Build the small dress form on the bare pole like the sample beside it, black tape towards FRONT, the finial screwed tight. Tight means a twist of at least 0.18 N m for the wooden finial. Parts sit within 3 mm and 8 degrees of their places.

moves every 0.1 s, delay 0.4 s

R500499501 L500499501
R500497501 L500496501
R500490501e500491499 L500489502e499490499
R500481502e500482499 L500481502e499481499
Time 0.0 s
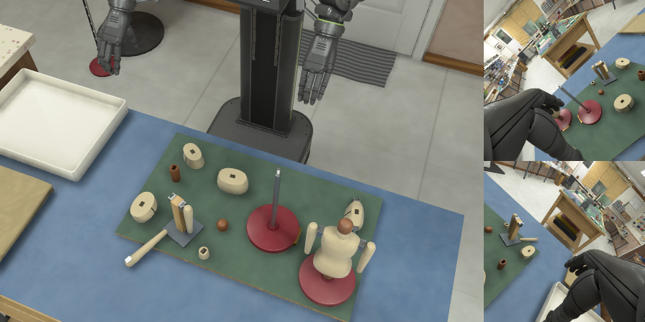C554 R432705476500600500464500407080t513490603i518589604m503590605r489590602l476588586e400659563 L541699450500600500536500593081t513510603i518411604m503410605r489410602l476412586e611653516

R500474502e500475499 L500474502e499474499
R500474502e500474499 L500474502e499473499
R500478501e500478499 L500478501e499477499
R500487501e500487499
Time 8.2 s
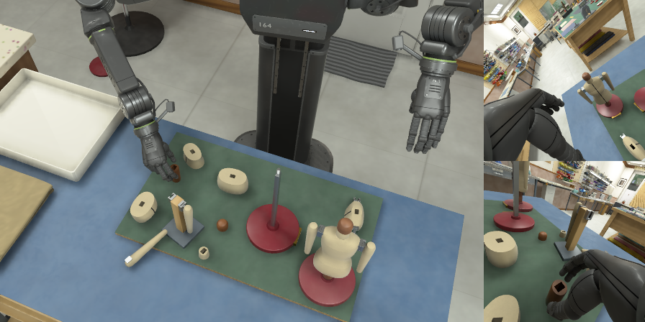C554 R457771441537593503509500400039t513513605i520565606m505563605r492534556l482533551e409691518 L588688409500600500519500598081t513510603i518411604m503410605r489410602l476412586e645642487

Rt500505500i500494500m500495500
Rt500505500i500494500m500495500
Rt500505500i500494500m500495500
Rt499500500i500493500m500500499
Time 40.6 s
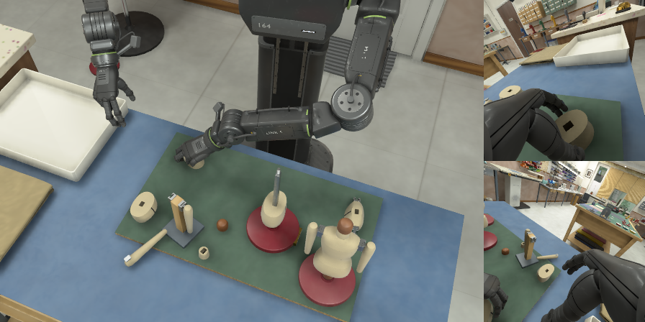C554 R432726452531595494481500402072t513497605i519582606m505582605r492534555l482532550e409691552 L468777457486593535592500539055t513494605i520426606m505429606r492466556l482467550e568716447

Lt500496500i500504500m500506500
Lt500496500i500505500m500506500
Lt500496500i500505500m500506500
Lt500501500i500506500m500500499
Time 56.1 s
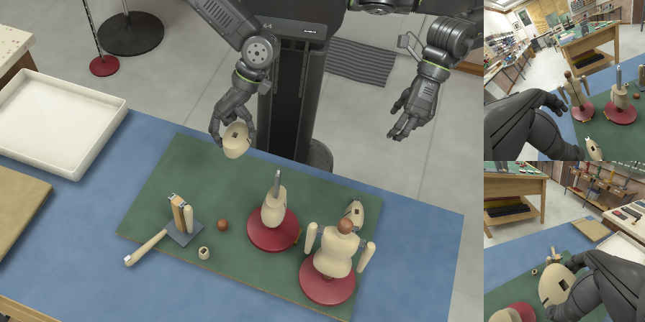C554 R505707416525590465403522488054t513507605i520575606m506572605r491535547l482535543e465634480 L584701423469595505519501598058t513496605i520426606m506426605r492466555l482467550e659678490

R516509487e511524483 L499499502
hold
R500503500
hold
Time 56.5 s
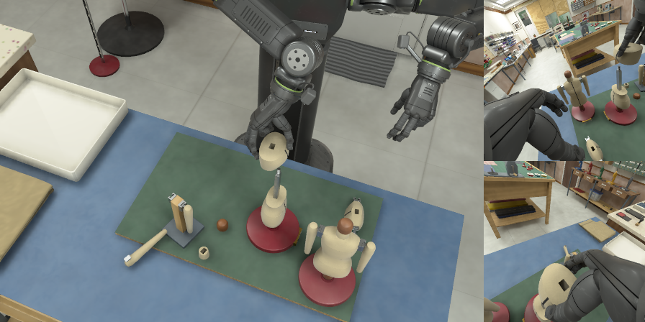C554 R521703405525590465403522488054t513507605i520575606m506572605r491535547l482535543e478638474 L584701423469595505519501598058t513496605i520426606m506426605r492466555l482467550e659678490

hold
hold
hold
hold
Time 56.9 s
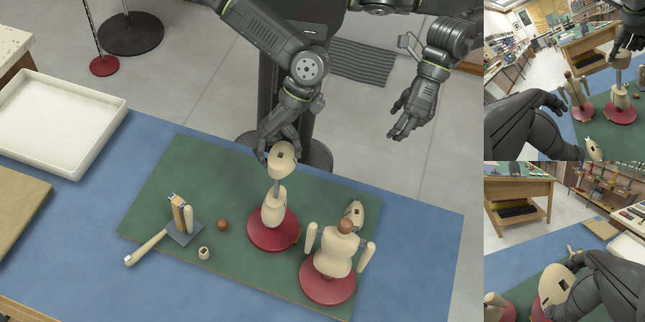C554 R524705403526590464403523487054t513507605i520575606m506572605r491535547l482535543e480643470 L584701423469595505519501598058t513496605i520426606m506426605r492466555l482467550e659678490

R498500501
hold
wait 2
R498500501
R498502501
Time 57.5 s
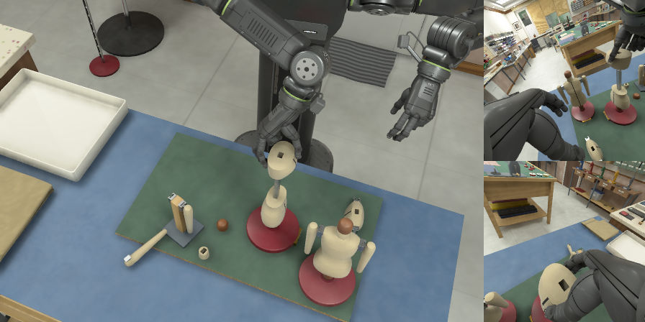C554 R524706402526590464403523487054t513507605i520575606m506572605r491535547l482535543e480644470 L584701423469595505519501598058t513496605i520426606m506426605r492466555l482467550e660678491

R498505501500501499500e498507496
R499506501e498508495
R499507501e498508495
R499506502e499506496
R499506502
R499506502
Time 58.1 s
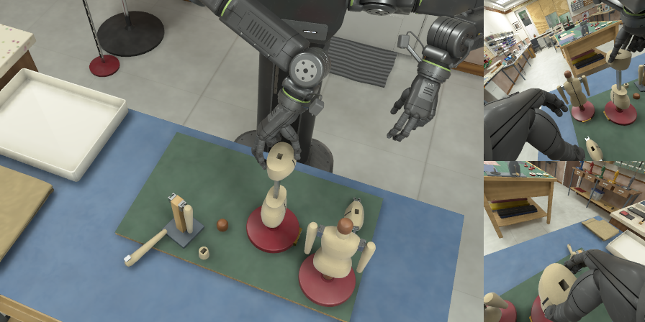C554 R523707402526590464404523488054t513507605i520575606m506572605r491535547l482535543e480645469 L584701423469595505519501598058t513496605i520426606m506426605r492466555l482467550e660678491

R499506502t502518498i499491500r500501499
R499507502
R499506501
R499504501
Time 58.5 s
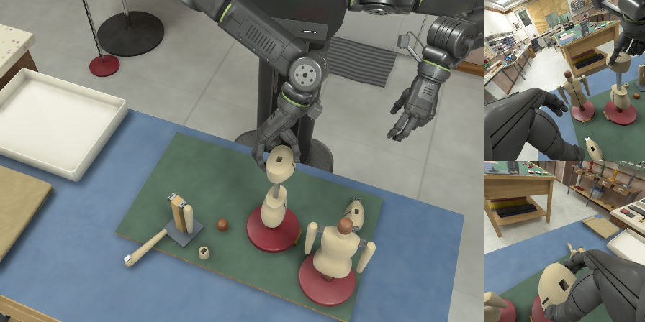C554 R524709402526589464404524488054t513507605i520575606m506572605r491535547l482535543e479647468 L584701423469595505519501598058t513496605i520426606m506426605r492466555l482467550e660678491

hold
hold
hold
R499508502
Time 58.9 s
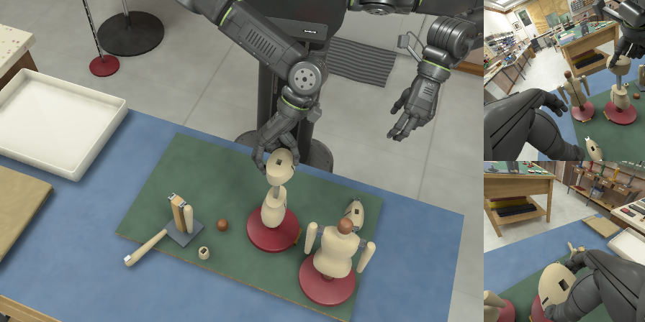C554 R523712402526590464404524488054t514507605i520574606m506572605r491536547l482535543e479648467 L584701423469595505519501598058t513496605i520426606m506426605r492466555l482467550e660678491

R499518502e500513493
R499531501e498523489
R499539501e499528487
R499542501e499529488
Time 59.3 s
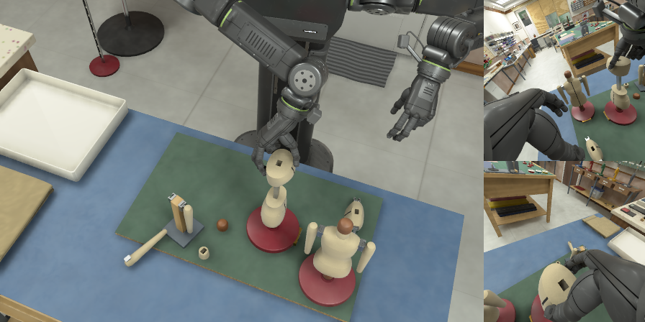C554 R523712402526589464404524488054t514507605i520574606m506571605r491536547l482535543e479648467 L584701423469595505519501598058t513496605i520426606m506426605r492466555l482467550e660678491

R499540501e500528489
R499531501e500523492
R499521502e499519494
R499510502e500512496
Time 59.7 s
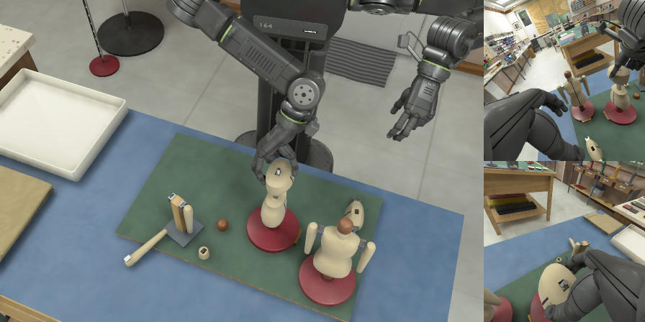C554 R524725402526590464404524488054t514506605i520574606m506571605r491536547l482535543e478656464 L584701423469595505519501598058t513496605i520426606m506426605r492466555l482467550e660678490

R499504502
hold
hold
Rt500519498m499490499
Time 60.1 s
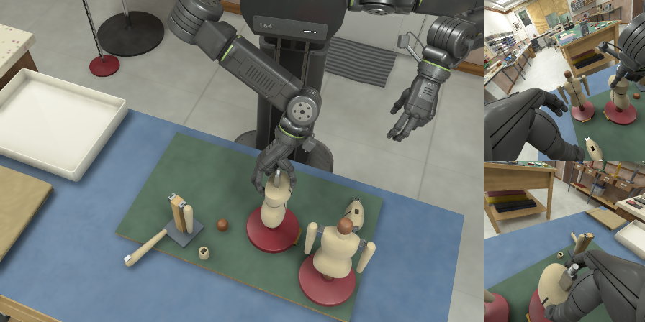C554 R524734402526590464404524488054t514506605i520574606m506571605r491536547l482535543e478662462 L584701423469595505519501598058t513496605i520426606m506426605r492466555l482467550e660678491

Rt500514499i499494500m499493499 L499499501500501499500t500504500i500496500m500496500
Rt500505500i500498500m500498500 L499501501500506499500t500509500i500490500m500490500
R499499501500499500500t500499500i500501500m501500500 L498504500500512499500t500509500
Rt500499500i500501500m501501500 L497512498500521499500m500494500
R499498501t500499500i500502500m500502500 L495520495499528498500
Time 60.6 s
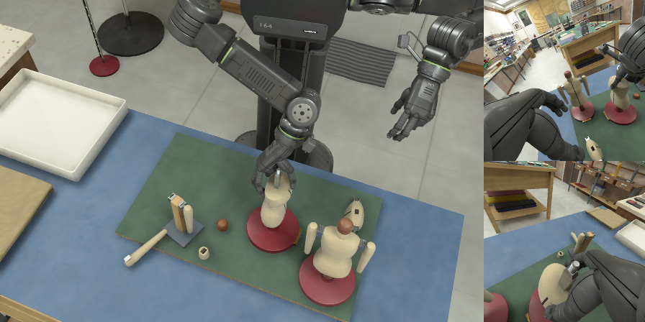C554 R524734402526590464404523488054t514506605i520574606m505571605r491536547l482535543e478663461 L584701423469595505519501598060t513497605i520425606m506425605r492466555l482467550e660678490

R497491504500498500500t500498500i500503500m500503500e499490503 L494530493499533498500
R493483508500496501500t500494500i500506500m500506500r500499501l500499501e496477508 L493538491498535498500
R483474516500488502500t500491500i500507500m500510500l500500502e487460517 L492544490498536498500
R473468524500479504500t499493500r500499505l500499503e471456524 L491547490497536498500
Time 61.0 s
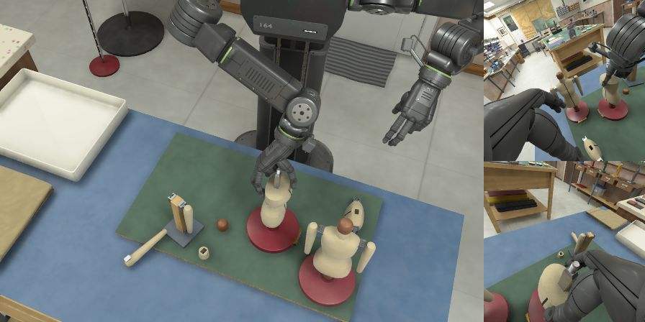C554 R523734402526590464404523487058t514504604i520576606m506573605r491536547l482535543e478663461 L584705423473596512540500592077t513506605i520416605m506416606r492466555l482467550e659678489

R461467532501472506500r500499504l501498505e453458531 L490548490497536498500
R453468538500469507500 L489549490497536499500
R448470542500468507500r500499503l500500502e428478543 L489551490497536499500
R446472544499468506500l500500501e424487551 L490551489497536499500
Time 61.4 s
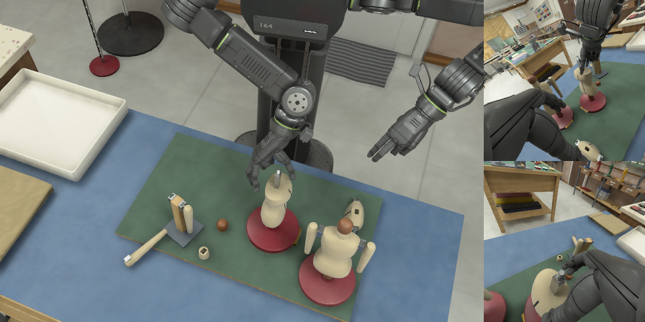C554 R520728405528590466405522479073t513497605i520583606m506581605r491535548l481535544e476656464 L582718419481596520571500570078t513506605i520416605m506415606r492466555l482467550e657676484

R446473544499468506500l500500501 L491550490496536499500
R446473544498468506500r500500502 L491549490496536500500
R446472545498468506500l501500501e424523574 L491548492496536500500
R447473544497468506500e427541578 L492546493496536501500
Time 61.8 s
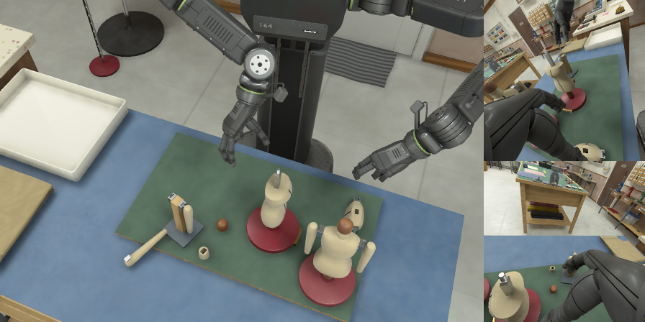C554 R505717418531592477417514446076t513495605i520584606m506584605r491534553l482533548e456643476 L579735416492597523594500534078t513506605i520416605m506415606r492466555l482467550e649675471

R451476540496467505500e439552575 L493543495497535501500
R458480534496468504500e455555565 L495539497497533501500
R471486523496474504500e472544546 L498533500497526500500
R483492513497481503500 L500527502498518500500
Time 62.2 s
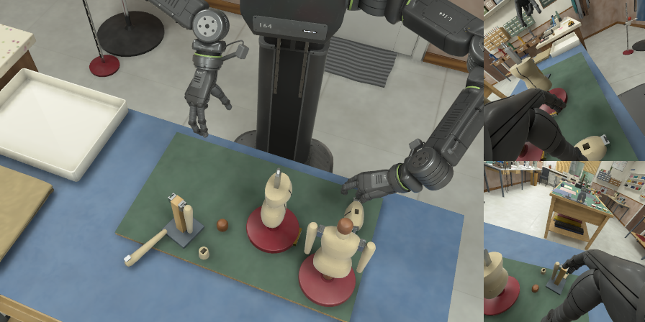C554 R484707435532594487447507416077t513495605i520584606m506584605r492533555l482533550e423647506 L576755411503598521599500485078t513506605i520416606m506415606r492466555l482467550e634684454

R493496506498489502500 L502517502499510500500
L502508501
hold
hold
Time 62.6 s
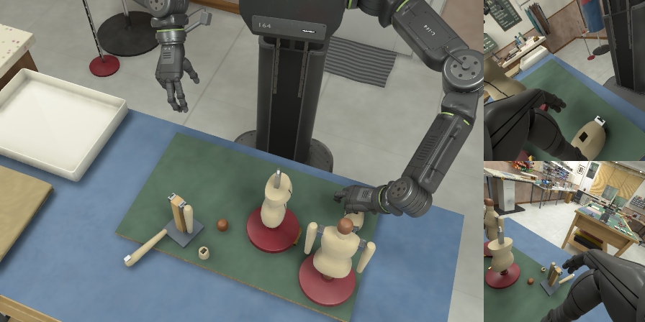C554 R472701444531595493477500403077t513495605i520584606m506584605r492533555l482533550e410663525 L575767411508598516589500454078t513506605i520416606m506415606r492466555l482467550e623692448

hold
hold
R501500501
R502500501 L501499501
hold
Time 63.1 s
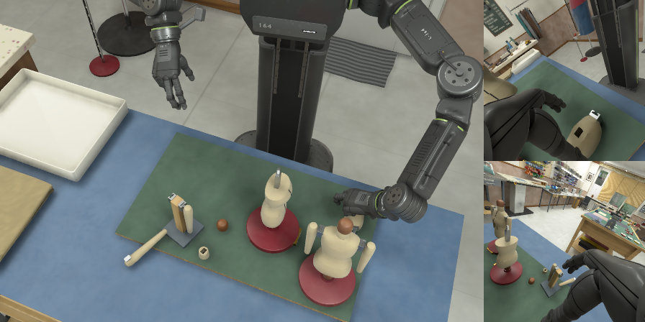C554 R471701445530595494481499402077t513495605i520584606m506584605r492533555l482533550e410664526 L575770411509598515587500450078t513506605i520416606m506415606r492466555l482467550e622693447

hold
hold
L501505502t500498500i500502500m500502500
L502512502t500496500i500504500m500504500
L502519503t500496500i500504500m500504500
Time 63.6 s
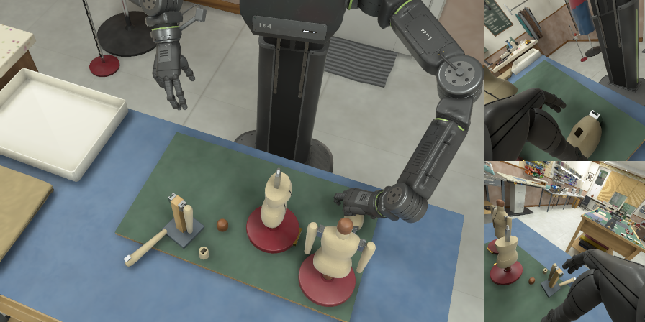C554 R472701445530595494481499402077t513495605i520584606m506584605r492533555l482533550e410664526 L575770411509598515587500450078t513506605i520416606m506415606r492466555l482467550e622693447

L502521504t500496500i500504500m500504500
L502520504t500496500i500504500m500505500
L502517504t500496500i500504500m500505500
L501511503t500497500i500504500m500505500
Lt500497500i500504500m500505500
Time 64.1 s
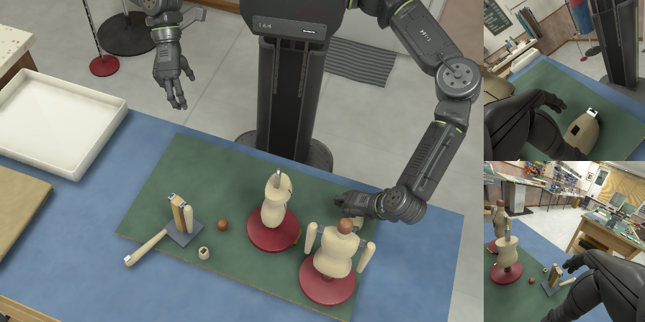C554 R472701445530595494481499402077t513495605i520584606m506584605r492533555l482533550e410664526 L576774411509598516587500450069t513502605i520420606m506419605r492466555l482467550e621697447

Lt500497500i500504500m500505500
Lt500497500i500504500m500505500
Lt500497500i500504500m500505500
Lt500496500i500504500m500505500
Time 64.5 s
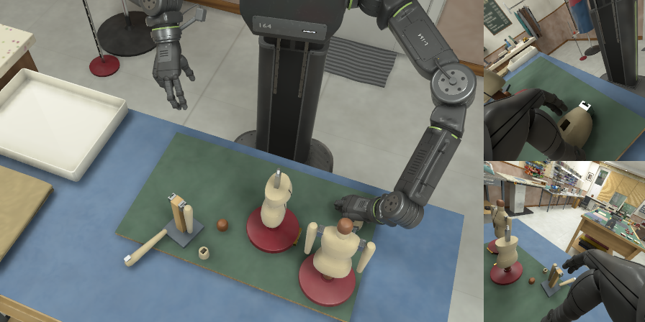C554 R472701445530595494481500402077t513495605i520584606m506584605r492533555l482533550e410664526 L576780412509598516587500450059t513497605i519425606m506425605r492466555l482467550e620700447

Li500504500m500505500
Lt500496500i500505500m500506500
Lt500496500i500505500m500506500
Lt500501500i501500500m500506500
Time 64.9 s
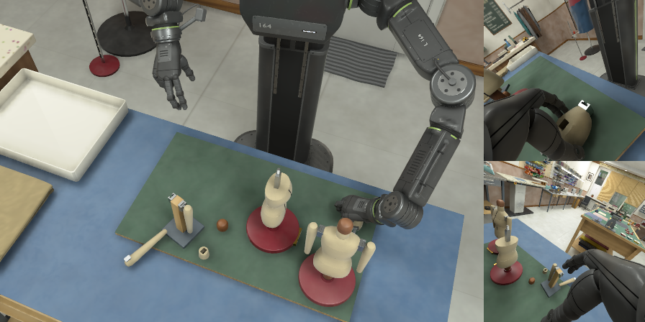C554 R472701445530595494481499402077t513495605i520584606m506584605r492533555l482533550e410664526 L576780412509598515587500450050t513494605i519430606m505432606r492466555l482467550e620700447

Lt500494500i500502500m500503499
L501497501t500486499i500505499m500504498r500500498l500500498
L500488501499496500500t501479497i499509498m499507497
L499478500499491500500r500500497l501500498
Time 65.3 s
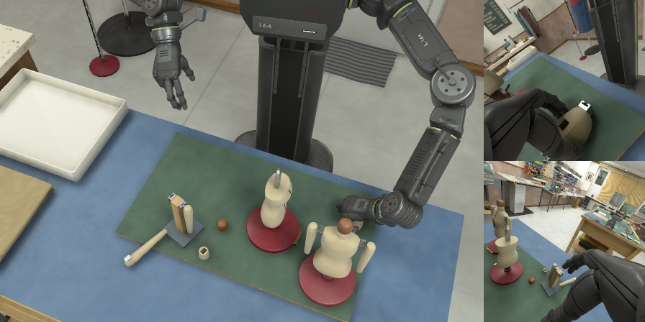C554 R472701445530595494481500402077t513495605i520584606m506584605r492533555l482533550e410664526 L576780412509598515587500450044t513492605i520434606m506437606r492466555l482467550e620699447

R501499502 L496469500500481500500t502480497i499510499m499511497l501500498e520479507
L493464500500473500500r500500498e525476511
L489461499500467500500r500500498l500500498e526474513
L486459498500465501500i499510498m500511497r500500498l500500498e526474516
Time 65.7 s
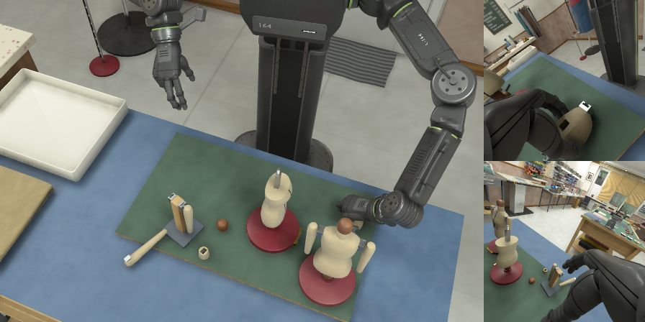C554 R472701445530595494481500402077t513495605i520584606m506584605r492533555l482533550e410664526 L576778412508598515588500452041t512490605i520435605m505437605r492466554l482467548e623697448

L482458497500464501500e522474514
Re500498500 L479456497500464501500r500500498l500499498e517472513
L477454497500464501500
L475451497500464501500e509471510
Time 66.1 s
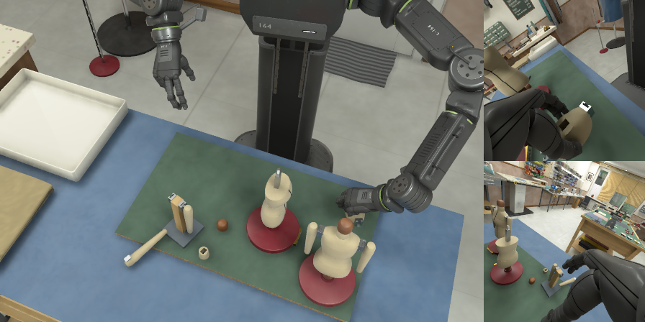C554 R472701445530595494481499402077t513495605i520584606m506584605r492533555l482533550e410664526 L573766411504599517598499483040t513490605i520436606m505438606r492466551l482467546e632688453

L474448497500464501500t501480497r500499499l500499499e504469508
L473446497501464501500e501471506
L472443496500464501500e496471503
L472442496500463501500e491472500
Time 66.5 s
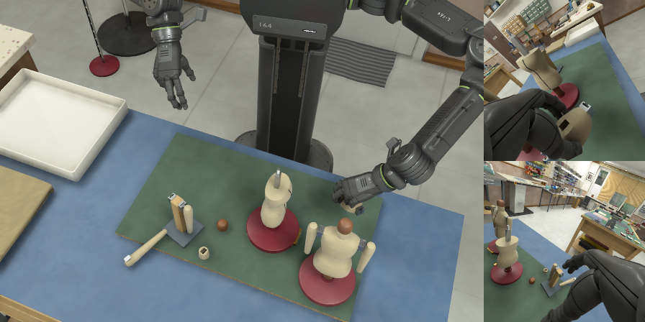C554 R472701445530595494481500402077t513495605i520584606m506584605r492533555l482533550e410664526 L567752410497599516598499521040t513490605i519436605m505438606r492466549l482467544e636680456

L472442496500463500500r500499499l500499499e485470497
L472443496500463501500e479465496
L472447496500463501500e471462494
L472453497500463501500e465461493
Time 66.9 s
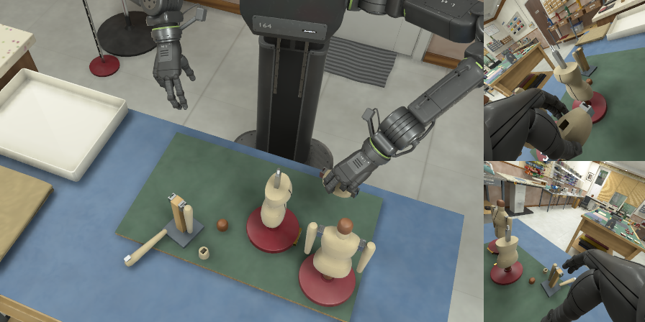C554 R472701445530595494481500402077t513495605i520584606m506584605r492533555l482533550e410663526 L556732408490599513577500564040t512490605i519436605m505438606r492465548l482466543e637667459

L472461496500463500500e459463492
L472470496500463500500
L473479496499463500500
L473487497499464500500e446475492
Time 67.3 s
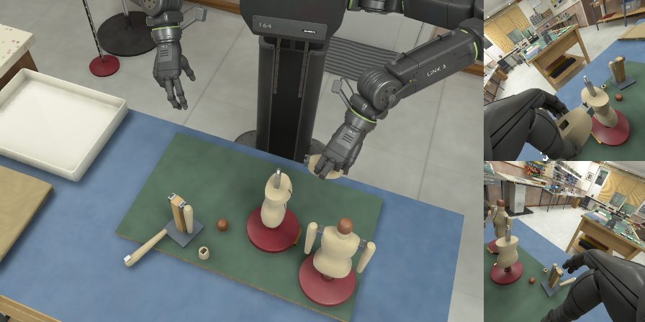C554 R472701445530595494481500402077t513495605i520584606m506584605r492533555l482533550e410664526 L546712406485599508542499591040t512490605i519436605m505438606r492465547l482465542e628655457

L475494498499464500500e442477494
L476499498499464501500e440481496
L478504498499464500500e436482502
L481508498500464500500e433483507
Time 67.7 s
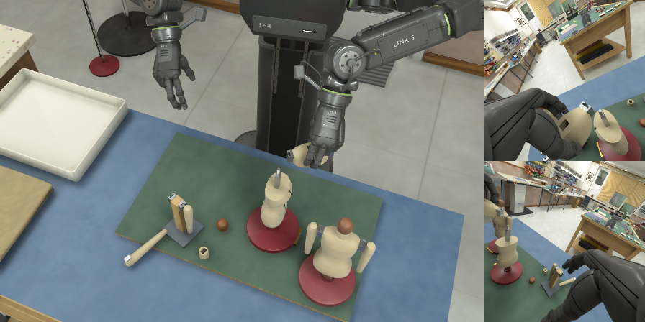C554 R472701445530595494481500402077t513495605i520584606m506584605r492533555l482533550e410664526 L536703404483599501499499600040t512490605i519436605m505438606r492465547l482465542e611644454

L485509499499465500500e438490507
L488510500499467500500e448501502
L493512500499473500500e462508498
L497513500500481500500e472507499
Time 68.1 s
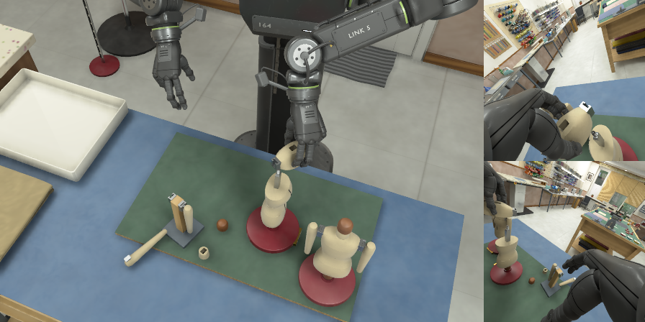C554 R472701445530595494481500402077t513495605i520584606m506584605r492533555l482533550e410664526 L529702403484599494462499592040t512490605i519436605m505438606r492465547l482465542e596639454

L500510501500489500500e483504500
Le491502501
hold
hold
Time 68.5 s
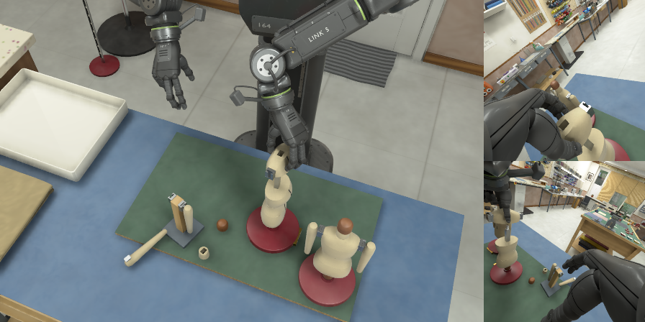C554 R471701445530595494481499402077t513495605i520584606m506584605r492533555l482533550e410664526 L524706402488599488429500570040t512490605i519436605m505438606r492465547l482465542e577637455

hold
hold
hold
L502499500
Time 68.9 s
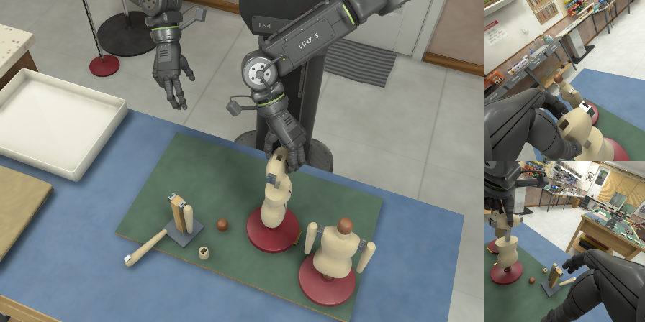C554 R472701445530595494481500402077t513495605i520584606m506584605r492533555l482533550e410664526 L523709402489599487422500563040t512490605i519436605m505438606r492465547l482465542e573638456

hold
hold
L502500501
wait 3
L502500501500499501500
L502503501499498501500
L502505501499497501500
L501506501
L501506501
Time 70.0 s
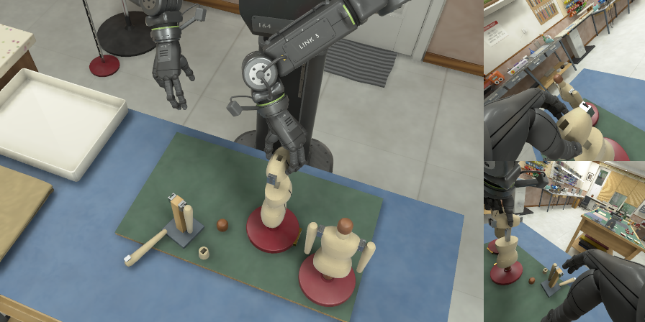C554 R472701445530595494481500402077t513495605i520584606m506584605r492533555l482533550e410664526 L524709402489599487422500563040t512490605i519436605m505438606r492465547l482465542e573638455

L501507501
L502507501
L502507501
L501506501
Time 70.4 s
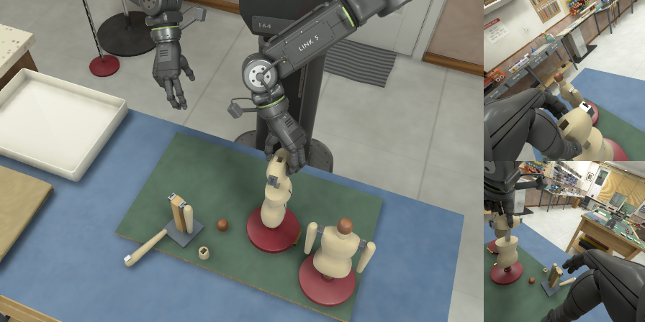C554 R472701445530595494481500402077t513495605i520584606m506584605r492533555l482533550e410664526 L524711402489598486421500561040t512490605i519436605m505438606r492465547l482465542e573639455

L501506501
L501506501
L501506501
hold
